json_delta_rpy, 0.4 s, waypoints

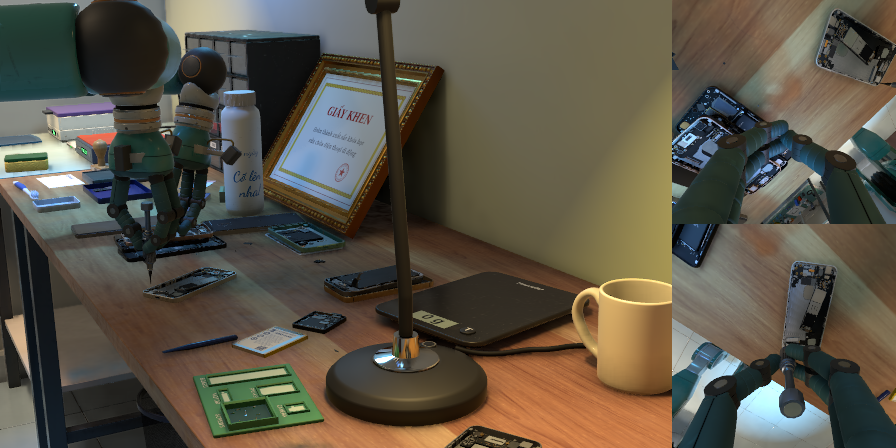R 468 -79 74, 0 0 -100, 65 -76 0, 4, tips 0 -11 145, 12 10 146, -12 11 146. L 552 70 52, -28 -13 -95, -70 -65 29, 0, tips 0 5 145, 12 -3 147, -12 -5 146. Base. Camera 172 -1256 391, 43 87 -25, 90 -45 -2

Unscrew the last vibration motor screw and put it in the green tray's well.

{"right": {"position": {"x": 0.5, "y": 0.7, "z": -3.1}, "rotation": {"roll": -0.2, "pitch": -0.2, "yaw": -25.8}, "grip": 0.00, "thumb": {"thumb_x": 0.0, "thumb_y": 20.7, "thumb_z": -10.9}, "index": {"index_x": 0.0, "index_y": -14.8, "index_z": -6.9}, "middle": {"middle_x": 0.0, "middle_y": -18.4, "middle_z": -8.3}}, "left": {"position": {"x": -0.1, "y": -0.1, "z": -0.2}, "thumb": {"thumb_x": 0.0, "thumb_y": -2.2, "thumb_z": -0.4}, "index": {"index_x": 0.0, "index_y": 2.1, "index_z": -0.6}, "middle": {"middle_x": 0.0, "middle_y": 1.1, "middle_z": -0.7}}, "base": {"forward": 0.2, "left": 0.0, "turn_left": 0.0}}
